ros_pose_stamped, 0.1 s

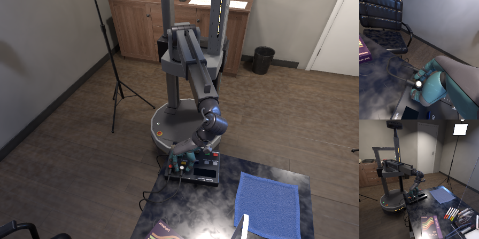R 756 223 73, 32 8 -94, 14 -99 -3, 28, tips 15 28 122, 23 68 123, 7 73 123, -9 31 76, -18 31 67. Camera 1175 375 814, -65 -24 -72, -32 95 -3
pose: {position: {x: 0.7563, y: 0.2230, z: 0.0732}, orientation: {x: -0.984, y: -0.069, z: -0.164, w: 0.029}}
gripper: {position: 0.0278}
thumb: {thumb_x: 0.0148, thumb_y: 0.0278, thumb_z: 0.1222}
index: {index_x: 0.0235, index_y: 0.0678, index_z: 0.1231}
middle: {middle_x: 0.0067, middle_y: 0.0732, middle_z: 0.1227}
ring: {ring_x: -0.0088, ring_y: 0.0310, ring_z: 0.0761}
little: {little_x: -0.0179, little_y: 0.0313, little_z: 0.0668}

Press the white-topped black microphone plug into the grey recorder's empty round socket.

pose: {position: {x: 0.7522, y: 0.2214, z: 0.0998}, orientation: {x: -0.983, y: -0.070, z: -0.165, w: 0.029}}
gripper: {position: 0.0343}
thumb: {thumb_x: 0.0148, thumb_y: 0.0243, thumb_z: 0.1222}
index: {index_x: 0.0235, index_y: 0.0703, index_z: 0.1231}
middle: {middle_x: 0.0068, middle_y: 0.0772, middle_z: 0.1233}
ring: {ring_x: -0.0086, ring_y: 0.0316, ring_z: 0.0777}
little: {little_x: -0.0178, little_y: 0.0322, little_z: 0.0683}
